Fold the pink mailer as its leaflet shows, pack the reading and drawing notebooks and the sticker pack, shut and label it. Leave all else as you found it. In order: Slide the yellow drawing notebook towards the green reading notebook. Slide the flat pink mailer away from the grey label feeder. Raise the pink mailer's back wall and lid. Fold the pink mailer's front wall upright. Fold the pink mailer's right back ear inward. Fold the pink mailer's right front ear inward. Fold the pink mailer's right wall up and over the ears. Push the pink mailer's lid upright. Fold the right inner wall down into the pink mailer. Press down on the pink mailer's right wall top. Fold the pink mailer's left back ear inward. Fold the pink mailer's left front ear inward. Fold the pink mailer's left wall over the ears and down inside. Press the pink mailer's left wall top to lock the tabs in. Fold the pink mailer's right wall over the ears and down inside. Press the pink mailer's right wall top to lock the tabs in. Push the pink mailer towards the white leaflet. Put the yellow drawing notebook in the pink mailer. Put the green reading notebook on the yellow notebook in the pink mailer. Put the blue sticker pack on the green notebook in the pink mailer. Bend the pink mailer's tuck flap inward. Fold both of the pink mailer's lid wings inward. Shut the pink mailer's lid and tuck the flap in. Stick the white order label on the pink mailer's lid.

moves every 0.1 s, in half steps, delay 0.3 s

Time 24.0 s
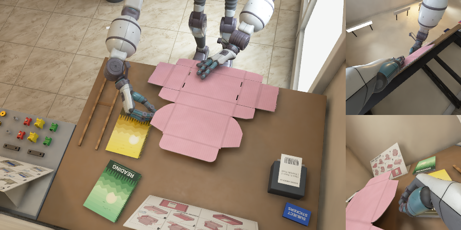C563 R450805404585547475472500404000t521553653i530568654m506564654e434766552 L513839463461563433544577547035t571372592i538322619m506310626e610795599

Lt501501500
Lt500500501
hold
hold
L500502500499500501500
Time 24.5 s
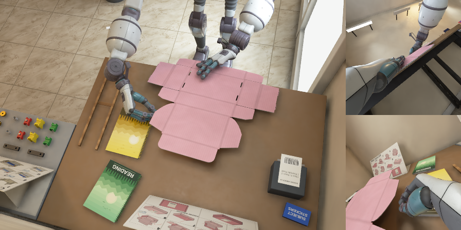C563 R450805404585547475472500404000t521553653i530568654m506564654e434766552 L513839463461563433544577547035t572372592i538322619m506311626e610794599

R517506492
R555518480
R582522471
R583518473 Lt499499499
R573508476 L501498501506500497500
